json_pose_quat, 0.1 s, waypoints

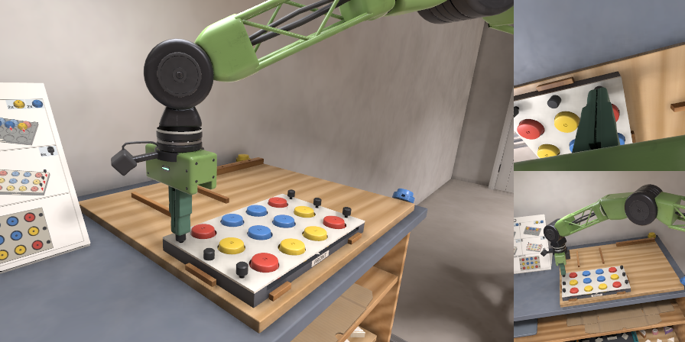R 1145 249 52, 0 0 -100, 75 -67 0, 0. Base. Camera 1043 732 301, -2 -96 -28, -100 1 5
{"arm": {"position": [1.145, 0.249, 0.052], "rotation": [0.000, -0.913, -0.408, -0.001], "gripper": 0.000}, "base": [0.000, 0.000, 0.000]}

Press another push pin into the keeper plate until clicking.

{"arm": {"position": [1.145, 0.249, 0.034], "rotation": [-0.001, -0.914, -0.406, -0.002]}, "base": [0.000, 0.000, 0.001]}
